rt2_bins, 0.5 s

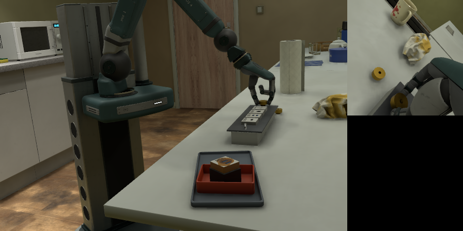R 451 331 59, 0 0 -100, 78 62 0, 10, tips 14 30 125, 16 67 126, 7 43 70. Base. Camera 1216 -565 318, -80 55 -24, 58 81 -8

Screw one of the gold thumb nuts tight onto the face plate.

0 128 128 128 128 128 128 210 119 115 130 133 141 130 128 128 128 128 128 128
